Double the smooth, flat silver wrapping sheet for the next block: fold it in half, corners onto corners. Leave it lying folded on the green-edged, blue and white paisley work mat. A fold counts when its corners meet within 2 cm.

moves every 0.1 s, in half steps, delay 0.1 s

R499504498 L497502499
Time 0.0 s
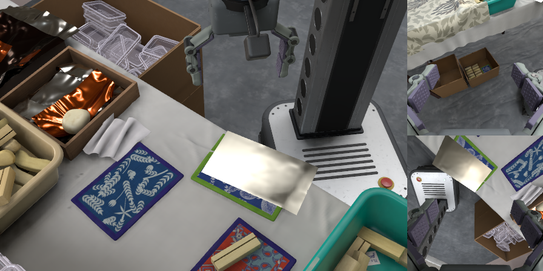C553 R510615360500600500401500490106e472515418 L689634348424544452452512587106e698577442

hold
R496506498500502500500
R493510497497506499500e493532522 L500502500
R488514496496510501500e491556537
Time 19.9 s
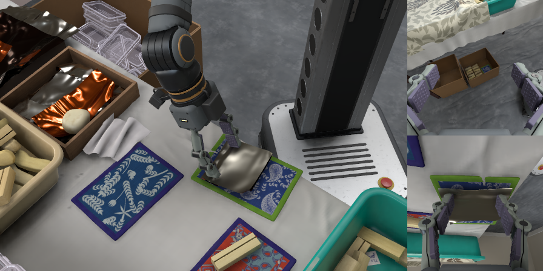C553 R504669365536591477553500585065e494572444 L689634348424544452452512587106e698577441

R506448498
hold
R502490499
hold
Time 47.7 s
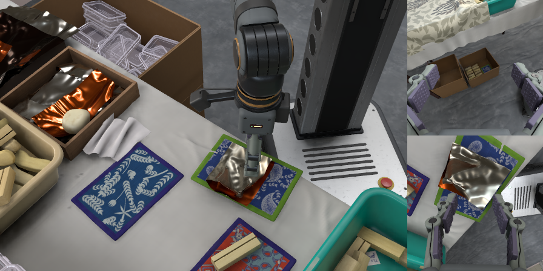C553 R517659359499600500514500599055e510585437 L689634348424544452452512587106e698577441

R497508485499546498500
R496508483500544500504
R494508485500544500500
R495508486500542500500
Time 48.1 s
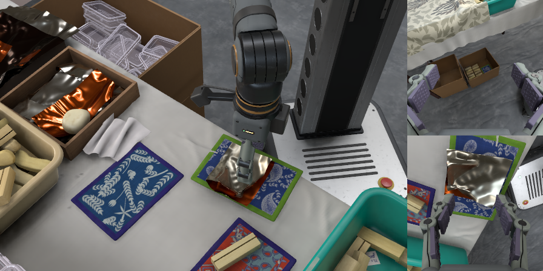C553 R516660356500600500538500592063e511585435 L689634348424544452452512587106e698577441

R496506491500530500500
hold
R498504497
hold
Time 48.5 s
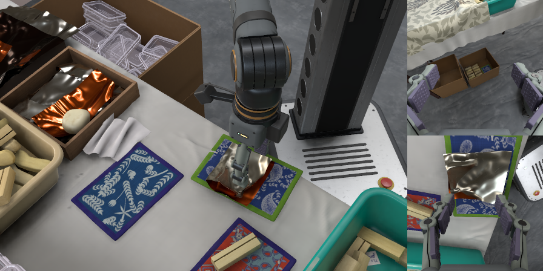C553 R516661355500600500553500585063e512586433 L689634348424544452452512587106e698577441

hold
hold
R500516500
R501528502
R503538501
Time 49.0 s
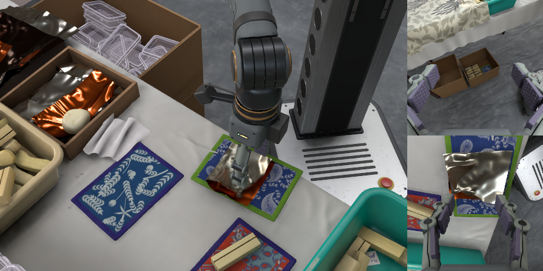C553 R516661355500600500553500585063e512586433 L689634348424544452452512587106e698577441

R504538499
R506536498
R506534498
R506530498
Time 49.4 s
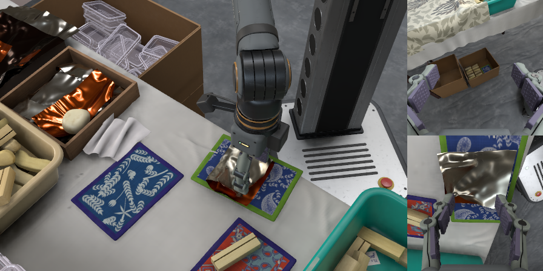C553 R517667355500600500553500585063e515587432 L689634348424544452452512587106e698577441

R506526498
R505520497
R503518498
hold
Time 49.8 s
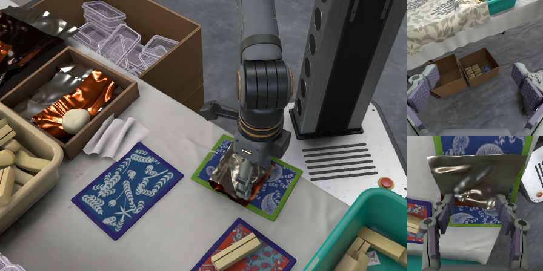C553 R518671354500600500553500585063e518588431 L689634348424544452452512587106e698577441

hold
R497492499
R496480501500500500514
R492464503
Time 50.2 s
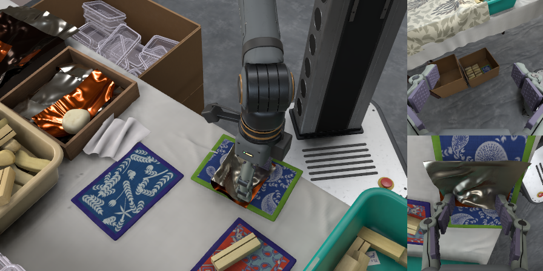C553 R518672354500600500553500585063e519588430 L689634348424544452452512587106e698577441

R487454506500500500528
R482454510
R480460509
R485474506
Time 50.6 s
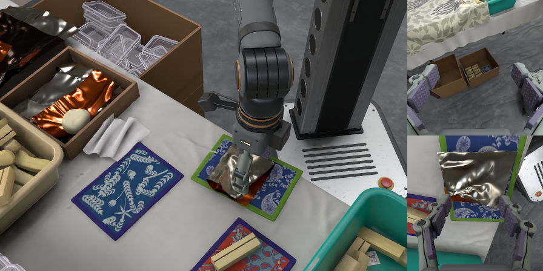C553 R517665355500600500553500585079e514587433 L689634348424544452452512587106e698577441

R491488504
hold
hold
hold
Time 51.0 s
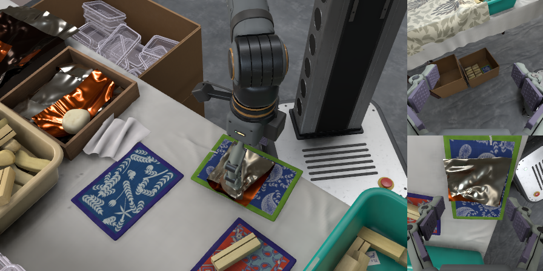C553 R515661356500600500553500585091e511585434 L689634348424544452452512587106e698577441

R480492513491500487504
R462482530485500474507
R447474546479500466500
R444468550476500461506
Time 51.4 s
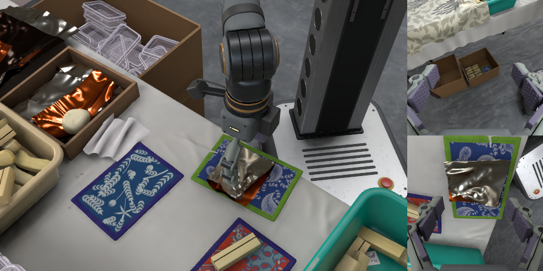C553 R513660357505600497553500585096e505582437 L689635348424544452452512587106e698577441

R444466550475500459500
R446464549476500458504
R448466545478500460500
R450470541478502464500
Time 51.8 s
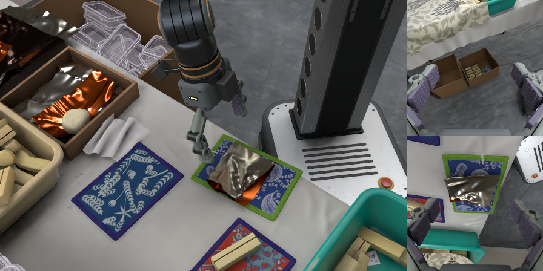C553 R504654366526595484552500585105e483560445 L689634348424544452452512587106e698577441

R454478529481502472500
R467488515
hold
hold
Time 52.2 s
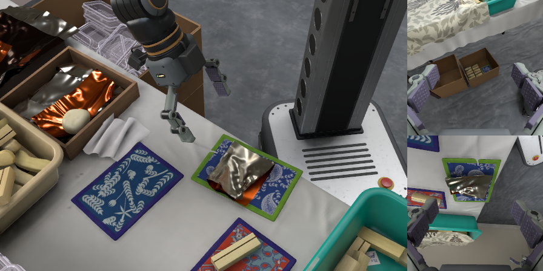C553 R498650371542587474553500585106e474542442 L689634348424544452452512587106e698577441

hold
hold
hold
hold
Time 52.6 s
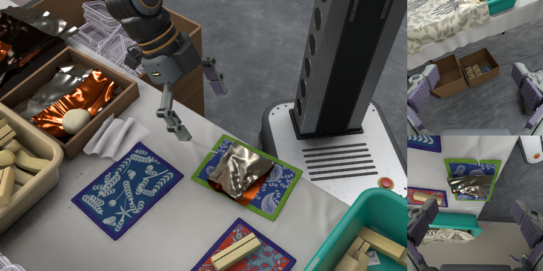C553 R497649372543587474553500585106e474541441 L689634348424544452452512587106e698577441

hold
hold
hold
hold
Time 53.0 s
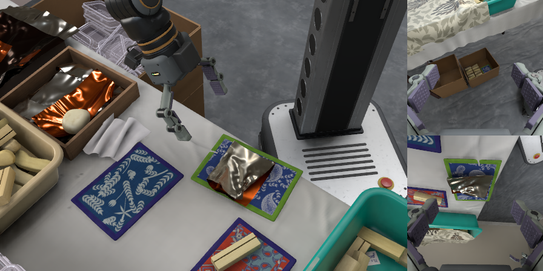C553 R497649372543587474553500585106e474541441 L689634348424544452452512587106e698577441

hold
hold
hold
hold
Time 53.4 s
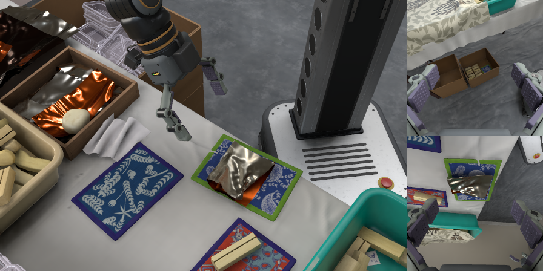C553 R497649372542587474553500585106e474541441 L689634348424544452452512587106e698577441

done
